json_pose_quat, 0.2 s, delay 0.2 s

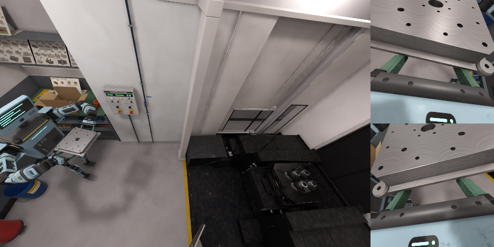R 573 -147 1301, 3 86 -51, 100 -4 -1, 110. L 572 99 1299, 4 -86 -51, -100 -4 -1, 110. Base. Camera 1603 -478 2476, -2 63 -78, 98 17 11
{"right": {"position": [0.573, -0.147, 1.301], "rotation": [0.346, -0.628, -0.602, -0.352], "gripper": 0.110}, "left": {"position": [0.572, 0.099, 1.299], "rotation": [0.337, 0.626, -0.603, 0.361], "gripper": 0.110}, "base": [0.000, 0.000, 0.000]}

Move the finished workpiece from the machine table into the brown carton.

{"right": {"position": [0.567, -0.139, 1.313], "rotation": [0.345, -0.611, -0.613, -0.362]}, "left": {"position": [0.568, 0.092, 1.310], "rotation": [0.336, 0.620, -0.605, 0.369]}, "base": [-0.084, 0.000, 0.001]}
